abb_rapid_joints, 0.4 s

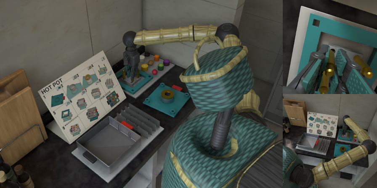R joints 109 44 66 90 -77 -79 -60, 825 -274 92, 0 0 -100, 98 21 0, 14. Torso joints 509. Base. Camera -230 523 1121, 58 -47 -67, -64 -77 -1
MoveAbsJ [108.9,44.4,65.6,90.5,-76.6,-79.5,-60.1], vmax, fine, tool0;
g_MoveTo 14.0;
Set_torso [509.0];
Set_base [0.0,0.0,0.0];

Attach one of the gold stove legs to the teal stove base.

MoveAbsJ [112.6,51.1,65.3,103.3,-77.9,-80.7,-53.9], vmax, fine, tool0;
g_MoveTo 0.2;
Set_torso [508.1];
